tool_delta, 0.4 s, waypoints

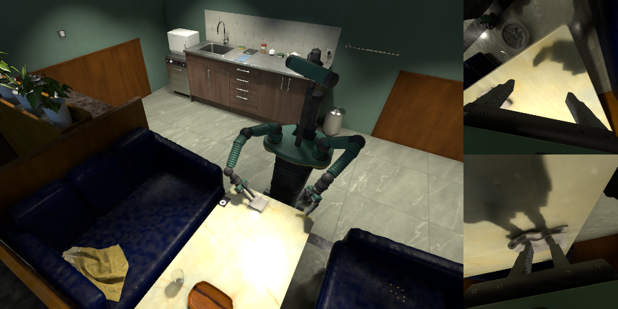R 154 1393 1141, 66 64 -39, 51 0 86, 34. L 477 1304 1001, -41 91 -10, 23 0 -97, 110. Base. Camera 2131, 0 65 76, 100 0 0

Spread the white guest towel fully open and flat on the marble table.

R490500487500500500500 L500500500500501501500 B501500500
